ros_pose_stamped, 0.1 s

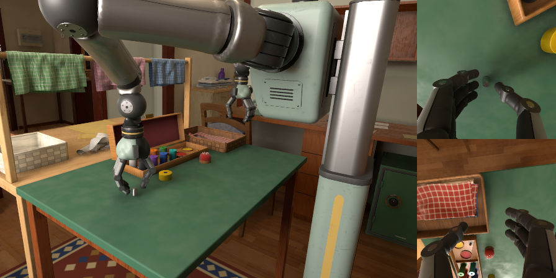R 365 -324 152, -1 0 -100, -100 9 1, 69, tips 0 -44 145, 23 43 146, 0 43 147, -23 43 146. L 408 278 33, 0 -1 -100, -59 -80 0, 28, tips 0 24 145, 23 -22 146, 0 -22 147, -23 -23 146. Base. Camera -148 809 389, 49 -83 -27, -85 -52 4
right_pose: {position: {x: 0.3647, y: -0.3244, z: 0.1517}, orientation: {x: 0.675, y: -0.738, z: -0.003, w: 0.002}}
right_gripper: {position: 0.0690}
right_thumb: {thumb_x: 0.0000, thumb_y: -0.0441, thumb_z: 0.1448}
right_index: {index_x: 0.0230, index_y: 0.0426, index_z: 0.1463}
right_middle: {middle_x: 0.0000, middle_y: 0.0426, middle_z: 0.1466}
right_ring: {ring_x: -0.0230, ring_y: 0.0426, ring_z: 0.1464}
left_pose: {position: {x: 0.4076, y: 0.2778, z: 0.0335}, orientation: {x: 0.950, y: -0.313, z: 0.003, w: 0.002}}
left_gripper: {position: 0.0282}
left_thumb: {thumb_x: 0.0000, thumb_y: 0.0240, thumb_z: 0.1448}
left_index: {index_x: 0.0230, index_y: -0.0223, index_z: 0.1464}
left_middle: {middle_x: 0.0000, middle_y: -0.0219, middle_z: 0.1465}
left_ring: {ring_x: -0.0230, ring_y: -0.0234, ring_z: 0.1462}
base: {forward: 0.0000, left: 0.0000, turn_left: 0.000}

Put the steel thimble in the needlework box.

right_pose: {position: {x: 0.3646, y: -0.3246, z: 0.1518}, orientation: {x: 0.675, y: -0.738, z: -0.004, w: 0.001}}
right_gripper: {position: 0.0697}
right_thumb: {thumb_x: 0.0000, thumb_y: -0.0444, thumb_z: 0.1448}
right_index: {index_x: 0.0230, index_y: 0.0427, index_z: 0.1464}
right_middle: {middle_x: 0.0000, middle_y: 0.0427, middle_z: 0.1466}
right_ring: {ring_x: -0.0230, ring_y: 0.0427, ring_z: 0.1464}
left_pose: {position: {x: 0.4072, y: 0.2774, z: 0.0257}, orientation: {x: 0.950, y: -0.313, z: 0.003, w: 0.002}}
left_gripper: {position: 0.0227}
left_thumb: {thumb_x: 0.0000, thumb_y: 0.0218, thumb_z: 0.1440}
left_index: {index_x: 0.0230, index_y: -0.0204, index_z: 0.1464}
left_middle: {middle_x: 0.0000, middle_y: -0.0203, middle_z: 0.1466}
left_ring: {ring_x: -0.0230, ring_y: -0.0223, ring_z: 0.1462}
base: {forward: -0.0001, left: 0.0000, turn_left: 0.000}
